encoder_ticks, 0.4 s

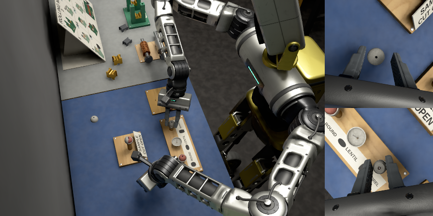R joints 101 40 -115 130 -110 50 36, 359 -52 56, 22 37 -90, 86 -50 0, 23. L joints 97 43 -111 99 -84 49 -7, 499 123 48, 21 -36 -91, -87 -50 0, 45. Torso joints 405. Base. Camera 587 595 1119, -17 -55 -82, -96 29 0
3203,2506,745,3524,801,2614,2461,23,3153,2540,784,3177,1087,2600,1970,45,405,0,0,2048

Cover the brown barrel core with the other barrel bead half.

3201,2503,744,3523,798,2615,2463,22,3152,2540,784,3177,1088,2600,1970,45,405,0,0,2048
